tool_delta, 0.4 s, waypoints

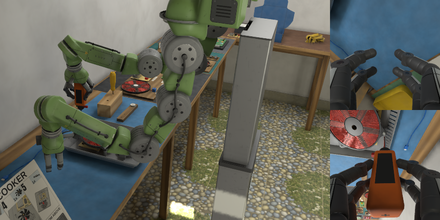R -324 693 1449, 3 94 34, -99 -1 13, 34, tips 19 -25 145, 18 26 145, -18 25 145, -18 -25 146. L -341 764 1051, -12 96 26, 33 29 -90, 30, tips 19 23 147, 18 -23 147, -18 -23 146, -18 23 147. Base. Camera 925, 3 46 89, 100 -6 0

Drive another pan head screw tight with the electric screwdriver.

R505500509501499500485t500539478i501447463m501446463r501553467 L500500500500500500499t500499500i500500500m500500500r500499500 B500500500
